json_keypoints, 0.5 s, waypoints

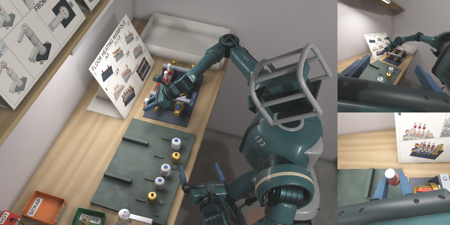R 530 -279 928, 72 -2 -70, -3 -100 -1, 26. L 322 160 1113, 23 -97 -7, -97 -22 -12, 110. Base. Camera 431 953 2241, 0 -68 -74, -100 -5 4
{"right": {"points": [443.9, -276.3, 1011.3, 530.5, -256.0, 927.6, 529.0, -301.6, 927.4]}, "left": {"points": [293.9, 276.5, 1121.6, 259.0, 145.6, 1105.5, 384.8, 174.7, 1121.0]}, "base": [0.0, 0.0, 0.000]}

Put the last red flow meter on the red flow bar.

{"right": {"points": [406.2, -380.2, 1016.4, 492.3, -384.0, 932.2, 489.1, -403.7, 932.2]}, "left": {"points": [293.5, 276.5, 1121.5, 258.7, 145.5, 1105.3, 384.4, 174.7, 1120.9]}}
